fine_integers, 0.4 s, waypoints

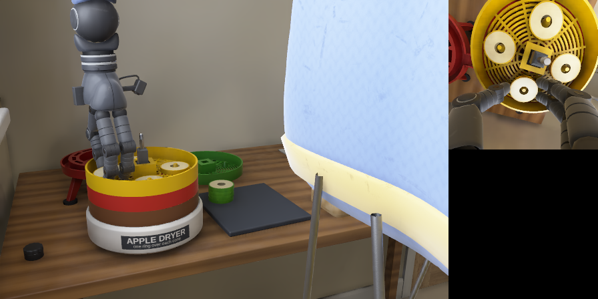R 633 227 141, -1 -1 -100, -99 -12 1, 48, tips 0 -36 176, 15 34 178, -15 36 178. Base. Camera -141 389 400, 85 -44 -28, -46 -89 0
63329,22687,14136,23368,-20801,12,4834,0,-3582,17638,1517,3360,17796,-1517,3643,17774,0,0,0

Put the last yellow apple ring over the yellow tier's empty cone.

63357,22688,14145,23379,-20762,40,5417,0,-3833,17663,1517,3683,17814,-1517,3965,17789,3,-4,0
